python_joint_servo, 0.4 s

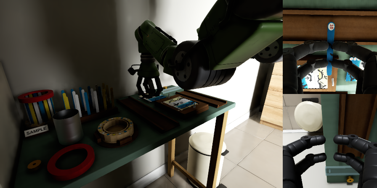R joints 8 -17 58 69 124 143 25, 465 -248 70, 0 0 -100, -2 100 0, 12, tips 18 -14 131, 18 14 130, -18 14 131, -18 -14 130. L joints -13 -13 49 75 58 -145 -108, 461 108 64, 0 0 -100, 100 1 0, 6, tips 18 11 130, 18 -10 130, -18 -11 130, -18 11 130. Torso joints 708. Base. Camera -18 440 280, 81 -50 -33, -54 -84 -4
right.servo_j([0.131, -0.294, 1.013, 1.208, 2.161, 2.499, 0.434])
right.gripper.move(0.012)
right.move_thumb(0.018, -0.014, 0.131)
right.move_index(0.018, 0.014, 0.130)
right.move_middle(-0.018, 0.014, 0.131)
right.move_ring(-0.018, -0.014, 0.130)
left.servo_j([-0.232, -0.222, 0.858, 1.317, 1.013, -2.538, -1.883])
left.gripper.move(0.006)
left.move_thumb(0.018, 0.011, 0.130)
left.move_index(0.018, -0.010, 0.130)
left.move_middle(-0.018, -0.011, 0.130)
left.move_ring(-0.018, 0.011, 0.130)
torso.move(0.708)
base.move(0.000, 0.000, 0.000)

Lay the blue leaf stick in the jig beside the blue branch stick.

right.servo_j([0.131, -0.293, 1.009, 1.208, 2.163, 2.496, 0.437])
right.move_thumb(0.018, -0.014, 0.130)
right.move_index(0.018, 0.013, 0.130)
right.move_middle(-0.018, 0.014, 0.130)
left.servo_j([-0.473, -0.386, 0.959, 1.384, 1.034, -2.560, -1.624])
left.gripper.move(0.000)
left.move_thumb(0.018, 0.009, 0.129)
left.move_index(0.018, -0.007, 0.128)
left.move_middle(-0.018, -0.006, 0.128)
left.move_ring(-0.018, 0.006, 0.128)
